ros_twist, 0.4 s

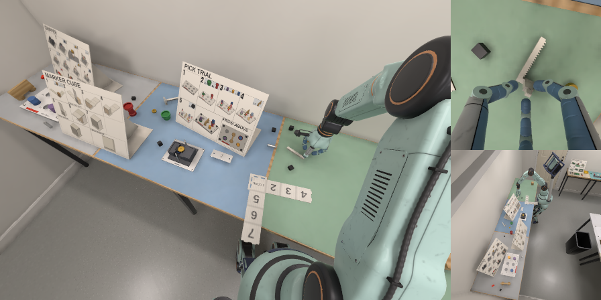R 466 -123 43, 0 0 -100, 80 -61 0, 32, tips 0 -24 147, 20 12 147, -21 12 147. Base. Head 5 59. Camera 40 216 706, 52 5 -86, 10 -100 0

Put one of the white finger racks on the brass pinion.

twist: {linear: {x: 0.001, y: 0.000, z: -0.017}, angular: {x: 0.00, y: 0.00, z: 0.00}}
gripper: {position: 0.032}
thumb: {thumb_x: 0.000, thumb_y: 0.000, thumb_z: 0.000}
index: {index_x: 0.000, index_y: 0.000, index_z: 0.000}
middle: {middle_x: 0.000, middle_y: 0.000, middle_z: 0.000}
cmd_vel: {linear: {x: 0.000, y: 0.000}, angular: {z: 0.000}}
head: {pan: 0.00, tilt: 0.00}
